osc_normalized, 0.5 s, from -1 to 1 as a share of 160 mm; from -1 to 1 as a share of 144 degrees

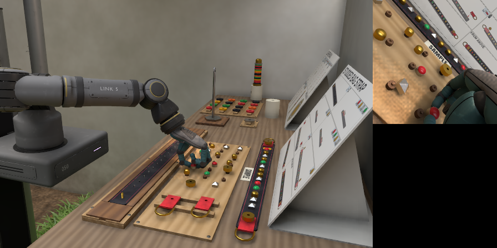R 541 1 791, 0 0 -100, 100 1 0, 5, tips 14 25 90, 15 49 91, 5 37 61. Base. Camera 778 -741 1140, -32 91 -28, 94 33 1

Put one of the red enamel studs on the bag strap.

[-0.279, 0.537, 0.071, 0.000, 0.000, 0.000, 0.95, 0.000, 0.000, 0.000, 0.001, -0.008, 0.000, 0.000, 0.001, -0.014, 0.000, 0.000, 0.000]
